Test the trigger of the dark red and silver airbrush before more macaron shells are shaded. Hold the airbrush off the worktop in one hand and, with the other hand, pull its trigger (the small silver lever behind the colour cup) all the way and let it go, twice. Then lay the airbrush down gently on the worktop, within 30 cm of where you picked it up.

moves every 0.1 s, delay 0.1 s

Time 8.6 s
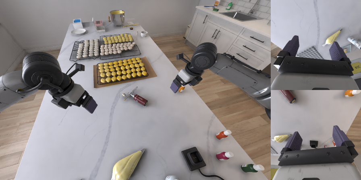C550 R555597339492599510588503548094e623573289 L447587305514599506593489464094e380562251

hold
R499501501
R496504503502499501500
R490510507504498503500
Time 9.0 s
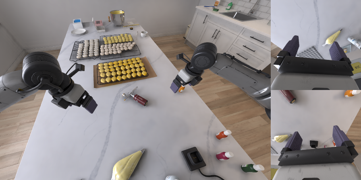C550 R555597339492599510588503548094e623573289 L447587305514599506593489464094e380562251

R484516512506497505500e496505503
R478521516509496507500e496506503
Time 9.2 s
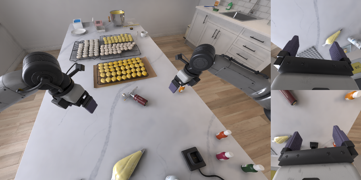C550 R553599340489599513587503549094e623574289 L447587305514599506593490464094e380562251

R473525518512494509500e496508503
R469528518513493510500e494511504
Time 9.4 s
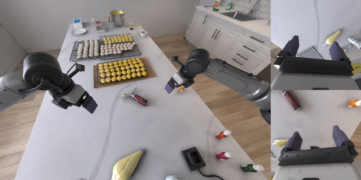C550 R548604344484597519586504552094e622576290 L447587305514599506593490464094e380562251

R467528517514491511500e495511503
R466528515515489511500e493511504
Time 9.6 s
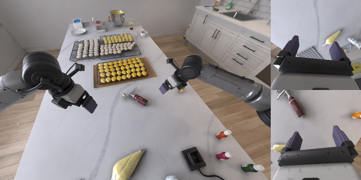C550 R541610348476593527582505556094e620578291 L447587305514599506593489464094e380561251

R466526511516489511500e494513503
R466524506515488511500e494512503
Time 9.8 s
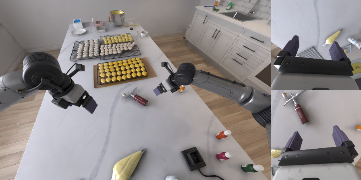C550 R534617351466588534577505564094e619580292 L447587305514599506593490464094e380562251

R469520501513488511500e495511502
R474516498511489509500e496510501
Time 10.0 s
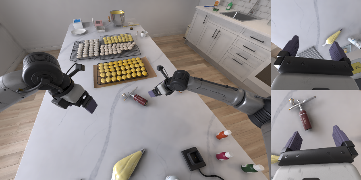C550 R526622353456580540571503571094e617583293 L447587305514599506593490464094e380562251

R479513497509491508500e496509501
R484510497507493506500e497506501
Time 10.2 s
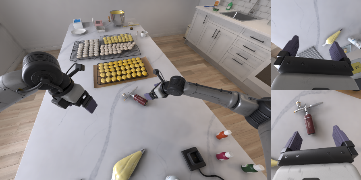C550 R521625352447573543564502576094e616585293 L447587305514599506593490464094e380561251

R491506497504496503500
R496501498502498502500
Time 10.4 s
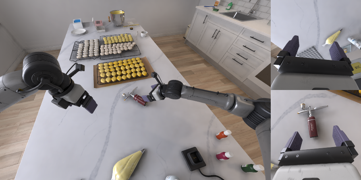C550 R517628352442568544560500580094e616587293 L447587305514599506593490464094e380562251

hold
hold
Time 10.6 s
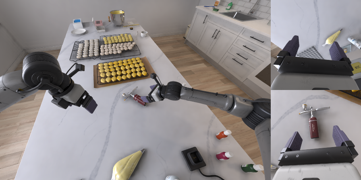C550 R516628351440567544559500581094e615587293 L447587305514599506593490464094e380562251

R496510501500500500486
R492521502
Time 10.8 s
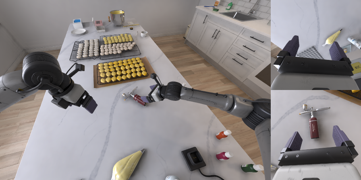C550 R516628351440567544559500581094e616587293 L447587305514599506593490464094e380562251

R488528502
R487530502
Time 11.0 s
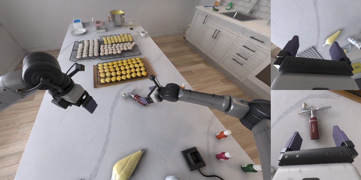C550 R514633352440567544558500581094e614589294 L447587305514599506593490464094e380562251

R488529502499500499476
R490525502
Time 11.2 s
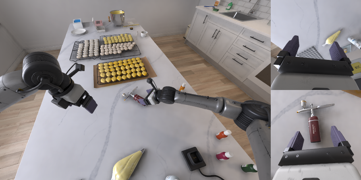C550 R511639352440567544558500581080e610593295 L447587305514599506593490464094e380562251

R492519502
R494515501
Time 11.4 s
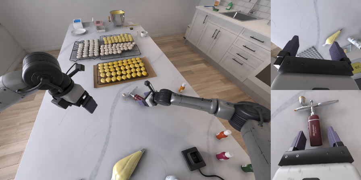C550 R509645353440567543558500581064e607596296 L447587305514599506593490464094e380562251

R497508501
hold
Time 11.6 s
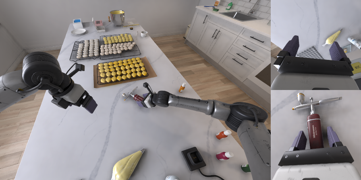C550 R507648353440568543559500581064e606598296 L447587305514599506593490464094e380562251

hold
R500500499500500500460
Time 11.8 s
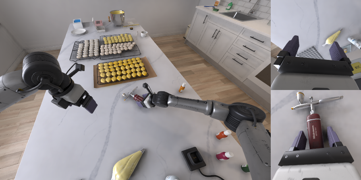C550 R507649353440567543559500581064e605598297 L447587305514599506593490464094e380562251

R500500499500500500460
R500500500500500500460
